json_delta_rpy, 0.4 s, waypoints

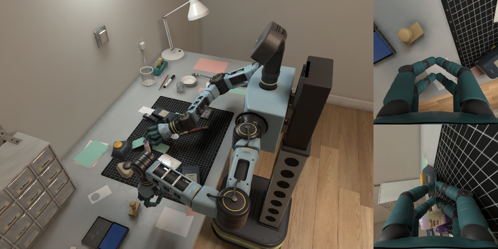R 552 169 791, 80 47 -37, -32 -20 -93, 0, tips 18 -7 130, 19 6 130, -19 5 130, -19 -7 131. L 350 470 838, 0 0 -100, -43 -90 0, 0, tips 18 6 130, 19 -7 131, -19 -6 130, -19 7 130. Camera -6 890 1740, 30 -65 -70, -92 -38 -4

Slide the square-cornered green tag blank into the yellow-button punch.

{"right": {"position": {"x": -0.1, "y": -0.2, "z": 1.2}, "thumb": {"thumb_x": 0.0, "thumb_y": 4.3, "thumb_z": -2.0}, "index": {"index_x": 0.0, "index_y": -4.0, "index_z": -2.0}, "middle": {"middle_x": 0.0, "middle_y": -6.5, "middle_z": -2.2}, "ring": {"ring_x": 0.0, "ring_y": 9.8, "ring_z": -4.9}}, "left": {"position": {"x": 0.0, "y": 0.0, "z": -0.1}, "thumb": {"thumb_x": 0.0, "thumb_y": -2.7, "thumb_z": -0.8}, "index": {"index_x": 0.0, "index_y": 3.9, "index_z": -1.4}, "middle": {"middle_x": 0.0, "middle_y": 3.7, "middle_z": -0.7}, "ring": {"ring_x": 0.0, "ring_y": -4.0, "ring_z": -0.8}}}
